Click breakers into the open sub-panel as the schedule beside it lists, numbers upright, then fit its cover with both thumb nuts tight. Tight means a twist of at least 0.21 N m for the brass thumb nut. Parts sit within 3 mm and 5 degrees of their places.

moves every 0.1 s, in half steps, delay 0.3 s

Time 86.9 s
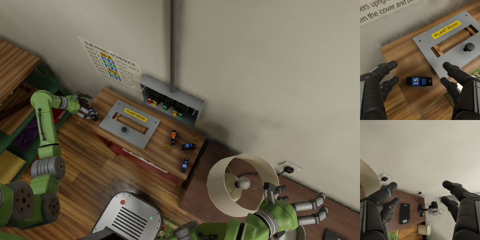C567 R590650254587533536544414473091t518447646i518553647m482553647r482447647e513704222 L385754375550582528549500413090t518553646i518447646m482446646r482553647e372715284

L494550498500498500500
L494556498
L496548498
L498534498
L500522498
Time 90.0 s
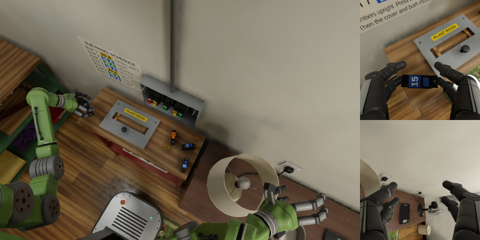C567 R590650254587533536544414473091t518447646i518553647m482553647r482447647e513704222 L384748375549583528549500413055t518536646i518465647m482456647r482543647e372713284

L505478492514516497500m500527495r500473495
L511466487524524494500m500528495r500472495
L521464481529526492500m500530495r500471495
L532466478529526492500m500531494r500469494
L544468475531524492500m500532493r500468493
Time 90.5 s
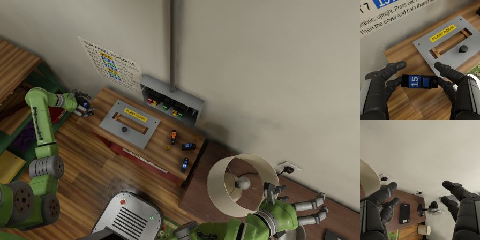C567 R590650254587533536544414473091t518447646i518553647m482553647r482447647e513704222 L385746374551581529545504411055t518536646i518465647m482457647r482543647e372713283

L554470471531524492500m500533493r500467493
L562472468531524492500m500534492r500465492
L568474464532522494500m500535492r500464492
L575476463532520494500m500537491r500463491
L579478461534520494500m500538490r500462490
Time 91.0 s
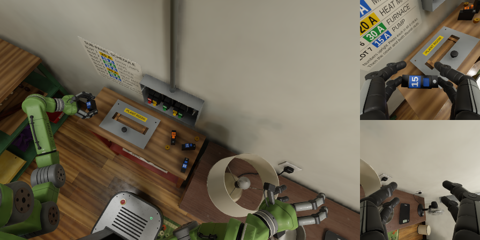C567 R590650254587533536544414473091t518447646i518553647m482553647r482447647e513704222 L395736369564568536525527407055t518536646i518465647m482457647r482543647e374716274

L583480461534520494500m500539490r500460490
L587482462534518494500m500540489r500459489
L589484460534518494500m500541489r500458489
L589484462536516494500m500542488r500457488
L591486464536516494500m500543487r500456487
